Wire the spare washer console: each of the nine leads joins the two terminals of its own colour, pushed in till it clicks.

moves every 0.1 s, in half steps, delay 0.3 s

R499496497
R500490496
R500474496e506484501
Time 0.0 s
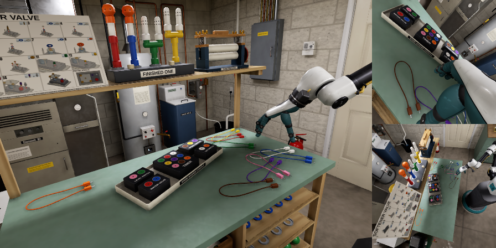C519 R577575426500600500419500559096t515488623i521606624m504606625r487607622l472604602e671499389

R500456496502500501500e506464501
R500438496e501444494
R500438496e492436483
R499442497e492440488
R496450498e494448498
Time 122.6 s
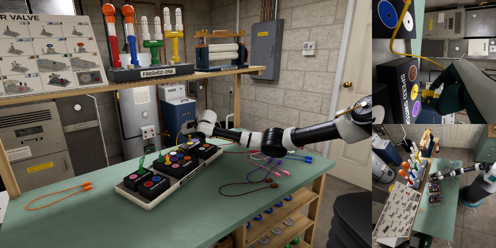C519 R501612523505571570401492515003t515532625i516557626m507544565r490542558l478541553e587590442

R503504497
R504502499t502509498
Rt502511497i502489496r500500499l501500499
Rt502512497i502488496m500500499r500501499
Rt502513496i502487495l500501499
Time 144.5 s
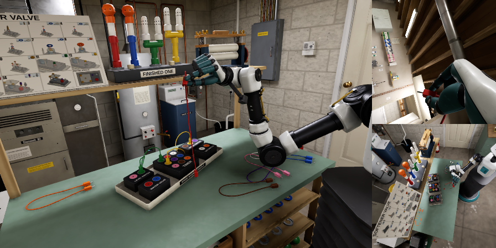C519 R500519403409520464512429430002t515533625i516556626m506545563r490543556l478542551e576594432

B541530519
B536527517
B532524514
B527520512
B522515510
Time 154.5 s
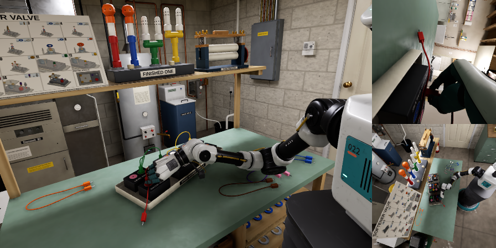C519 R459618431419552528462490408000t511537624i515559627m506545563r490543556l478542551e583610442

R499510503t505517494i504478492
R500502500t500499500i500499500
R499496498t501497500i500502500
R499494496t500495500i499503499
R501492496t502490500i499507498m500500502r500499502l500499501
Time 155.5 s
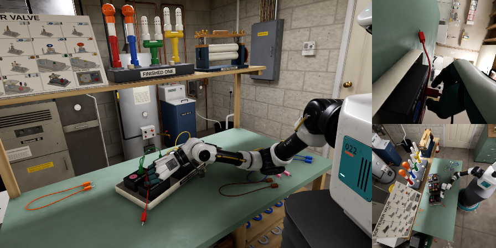C519 R459617431421554528461491408012t512528624i515568625m506543566r490542560l478542553e583610442

R492526502m500500502
R500518500t501500500m500500502l500500501
R509510495m500500502l500500501
R514502491m500500502
R518500490m500500502
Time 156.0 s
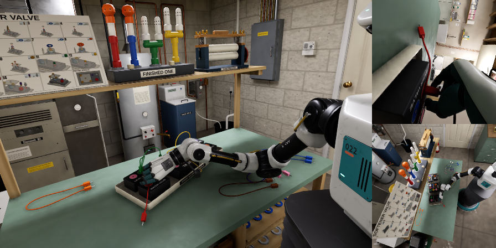C519 R455618432421554528461491408012t514528624i515566626m507543570r490540566l479539559e578611439

R518498492t502502500m500500502
R520498491t503503500
R520496489t504503500m500501501
R518496490
R516496491t504502500
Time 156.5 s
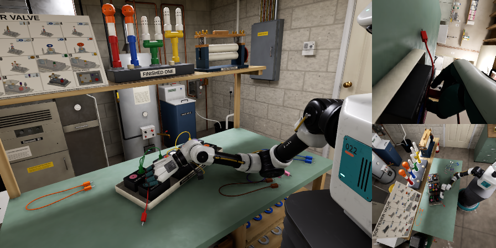C519 R458619431421554528461491408013t513527624i515566626m507543573r490540566l479539560e581611439

R515498493t504502500i500499500
R513498494
Rt505500500
hold
Rt505498500
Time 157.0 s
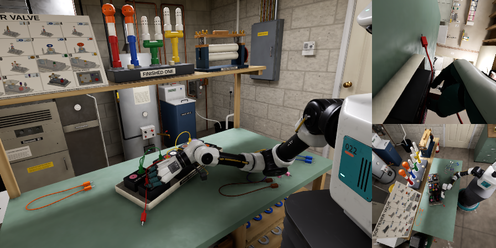C519 R461619429421554528461491408010t514530624i515566626m507543574r490540566l479539560e585611441

hold
hold
Rt504497501
hold
R500494500
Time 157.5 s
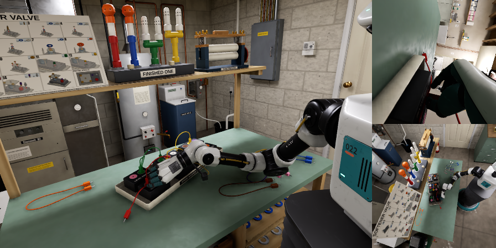C519 R462619429421554528461491408009t515530624i515566626m507543574r490540566l479539560e586611441

R497486503t504497501
R491476505t504497501
R485466507
R483466506t500499500
R484472503t497501500
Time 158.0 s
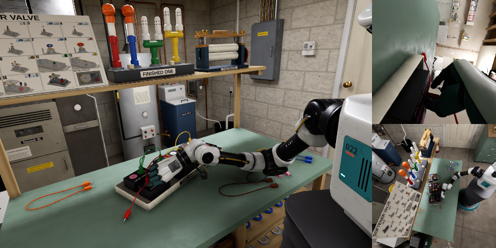C519 R462618429421554528461491408011t517528625i515566626m507543574r490540566l479539560e585611441

R492482501t496501499
R497490499
hold
hold
R501504497
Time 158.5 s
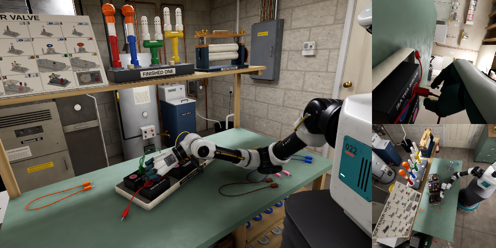C519 R458612431421554528461491408011t516528625i515566626m507543574r490540566l479539560e580609442

R501512497
R501516497
R501512497
R501506497
hold
hold
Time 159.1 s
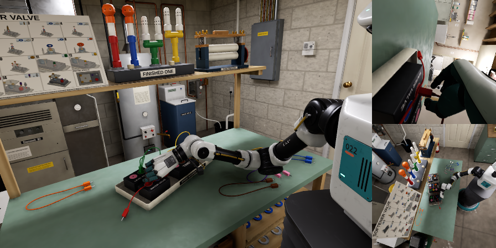C519 R458615431421554528461491408011t515528624i515566626m507543574r490540566l479539560e581610441

hold
Rt500504500i501493500
hold
Rt500504500i501493499
Rt500504500i501493499
Rt500502500i501494500
